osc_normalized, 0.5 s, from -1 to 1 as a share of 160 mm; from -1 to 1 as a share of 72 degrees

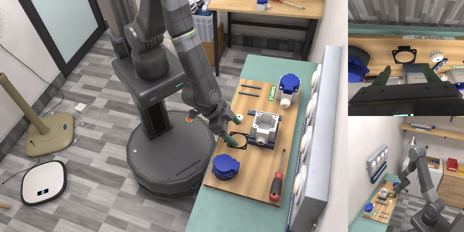R 513 85 865, 40 41 -82, -70 71 0, 84. Base. Camera 1000 -320 1750, -60 23 -77, 52 84 -15

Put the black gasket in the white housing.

[0.003, -0.002, -0.028, 0.000, 0.001, -0.027, -0.53, 0.000, 0.000, 0.000]
